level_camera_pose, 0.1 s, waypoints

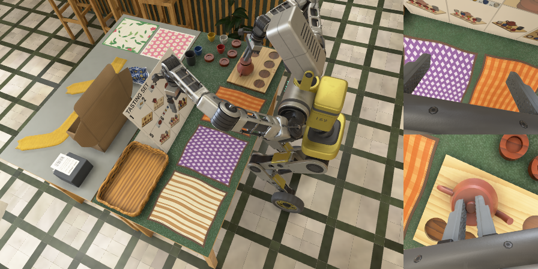R 129 1067 1110, -37 93 -6, -16 0 99, 15. L -187 966 774, 0 100 0, 41 0 91, 110. Base. Camera 1186, -8 85 52, 100 10 0
R532767528463593494484500599015 L453741443500600500541500591110 B500500500

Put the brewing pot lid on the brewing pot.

R532767528463593494483500599010
